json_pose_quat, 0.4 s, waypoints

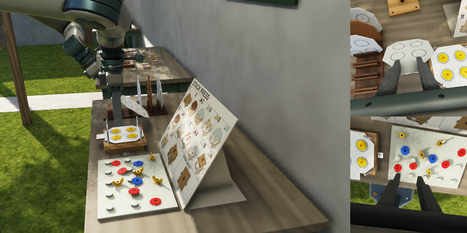R 469 -143 192, 0 0 -100, 0 -100 0, 40. L 484 218 168, 59 0 -81, 0 -100 0, 39. Base. Camera 451 -1146 596, 19 91 -37, 98 -21 -2
{"right": {"position": [0.469, -0.143, 0.192], "rotation": [0.001, -1.000, 0.001, 0.000], "gripper": 0.040}, "left": {"position": [0.484, 0.218, 0.168], "rotation": [0.002, -0.951, 0.001, -0.309], "gripper": 0.039}, "base": [0.000, 0.000, 0.000]}

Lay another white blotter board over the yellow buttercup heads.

{"right": {"position": [0.469, -0.143, 0.193]}, "left": {"position": [0.418, 0.177, 0.146], "rotation": [0.000, -0.836, -0.001, -0.549], "gripper": 0.032}}
